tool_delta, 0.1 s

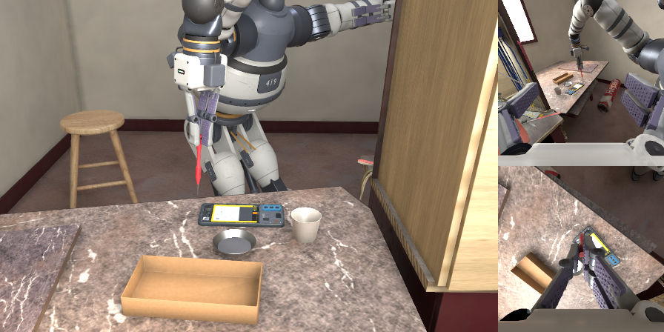R -90 301 790, -6 100 -4, 71 8 70, 6. L 312 134 1180, -75 7 -66, -65 16 75, 120. Camera 461, 0 42 91, 100 -1 0

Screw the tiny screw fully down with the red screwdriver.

R501510513491499501501 L500500500
